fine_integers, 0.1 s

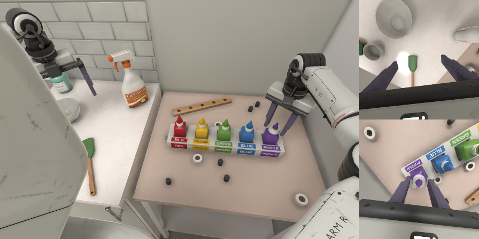R 561 -453 979, 0 0 -100, 63 77 0, 51. L 537 261 1098, 0 0 -100, 64 -77 0, 128. Base. Camera 98 -192 1538, 64 12 -76, 12 -99 -6
56092,-45262,97915,10562,29580,14,5090,53713,26143,109794,-29495,-10755,-17,12800,0,0,0

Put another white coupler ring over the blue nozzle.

55988,-45321,99615,8411,30533,54,5090,53691,26155,109803,-29495,-10757,-17,12800,-16,-4,0
